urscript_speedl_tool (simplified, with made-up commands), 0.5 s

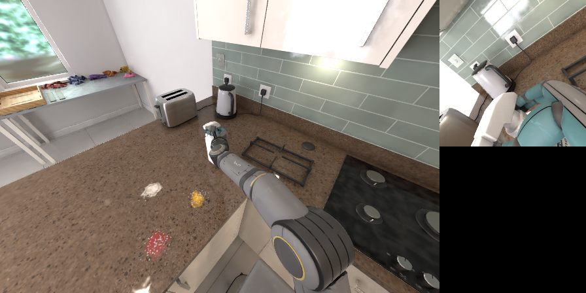R -34 396 540, -64 15 75, 76 24 60, 46, tips 12 7 104, 17 62 105, 3 69 106. Base. Head 43 43. Camera 619, 0 68 73, 100 0 0

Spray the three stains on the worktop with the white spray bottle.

speedl(in_tool([-0.062, 0.021, 0.019, 0.09, 0.25, -0.04]), a=5)
rq_move(158)
set_thumb([0.000, 0.000, 0.000])
set_index([0.000, 0.000, 0.000])
set_middle([0.000, 0.000, 0.000])
set_base([0.000, 0.000, 0.000])
set_head([0.00, 0.00])
